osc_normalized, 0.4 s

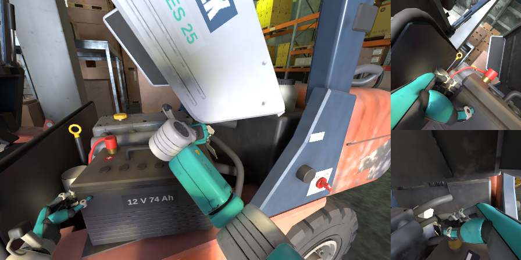R 561 -168 235, 91 -7 -41, -2 -99 12, 16, tips 10 22 84, 15 44 85, -1 52 89, -8 70 80, -19 68 68. L 495 102 148, 66 -75 9, -75 -66 1, 32, tips 11 -9 82, 14 -50 83, 3 -52 83, -8 -51 80, -18 -46 72. Head -20 20. Camera 168 -32 393, 88 -32 -35, -34 -94 0

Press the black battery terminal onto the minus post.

[-0.001, 0.016, -0.024, -0.158, -0.065, -0.007, 0.97, -0.006, 0.000, 0.000, 0.000, 0.009, 0.001, 0.000, 0.000, 0.000, 0.000, 0.000, 0.000, 0.000, 0.000, 0.000, -0.002, 0.000, 0.001, 0.000, 0.000, 0.000, 0.44, 0.000, 0.000, 0.000, 0.000, 0.000, 0.000, 0.000, 0.000, 0.000, 0.000, 0.000, 0.000, 0.000, 0.000, 0.000, 0.000, 0.000]
